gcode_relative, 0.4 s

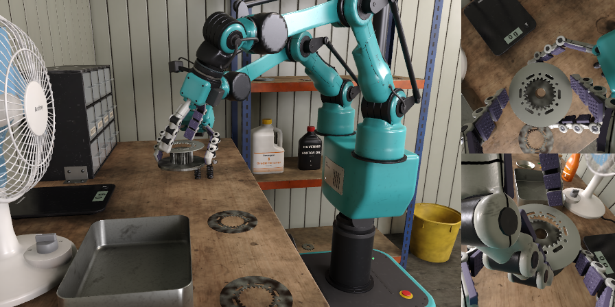R 670 460 110, 28 80 -53, 94 -33 0, 106. L 678 461 150, 40 -21 -89, -45 -89 1, 103. Camera 663 1263 344, -12 -96 -27, -99 13 -1

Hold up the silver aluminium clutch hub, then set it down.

T1 G91 G1 X0.1 Y-0.1 Z0.0 A0.0 B0.0 C0.0 S94.0
T2 G91 G1 X0.1 Y-0.1 Z0.0 A0.0 B0.0 C0.0 S93.3
